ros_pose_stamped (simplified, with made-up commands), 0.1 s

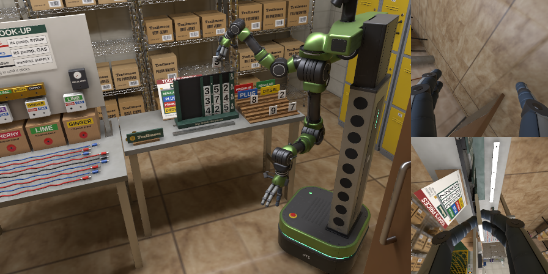R 763 54 1150, 27 39 -88, -83 56 0, 1, tips 0 -9 145, 12 9 147, -12 9 147. L 86 562 693, 1 59 -81, -2 -81 -59, 126, tips 0 75 145, 12 -74 147, -12 -74 147. Base. Camera -478 1674 1760, 56 -66 -49, -78 -62 -6
right_pose: {position: {x: 0.7632, y: 0.0536, z: 1.1502}, orientation: {x: -0.457, y: 0.855, z: 0.115, w: 0.217}}
right_gripper: {position: 0.0014}
right_thumb: {thumb_x: 0.0000, thumb_y: -0.0095, thumb_z: 0.1453}
right_index: {index_x: 0.0115, index_y: 0.0087, index_z: 0.1468}
right_middle: {middle_x: -0.0115, middle_y: 0.0094, middle_z: 0.1465}
left_pose: {position: {x: 0.0859, y: 0.5625, z: 0.6931}, orientation: {x: -0.951, y: 0.010, z: -0.004, w: 0.309}}
left_gripper: {position: 0.1261}
left_thumb: {thumb_x: 0.0000, thumb_y: 0.0752, thumb_z: 0.1454}
left_index: {index_x: 0.0115, index_y: -0.0741, index_z: 0.1465}
left_middle: {middle_x: -0.0115, middle_y: -0.0741, middle_z: 0.1465}
base: {forward: 0.0000, left: 0.0000, turn_left: 0.000}

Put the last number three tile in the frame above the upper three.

right_pose: {position: {x: 0.7928, y: 0.1054, z: 1.1170}, orientation: {x: -0.460, y: 0.859, z: 0.119, w: 0.191}}
right_gripper: {position: 0.0000}
right_thumb: {thumb_x: 0.0000, thumb_y: -0.0003, thumb_z: 0.1419}
right_index: {index_x: 0.0115, index_y: 0.0010, index_z: 0.1439}
right_middle: {middle_x: -0.0115, middle_y: 0.0037, middle_z: 0.1445}
left_pose: {position: {x: 0.0859, y: 0.5624, z: 0.6931}, orientation: {x: -0.951, y: 0.010, z: -0.004, w: 0.309}}
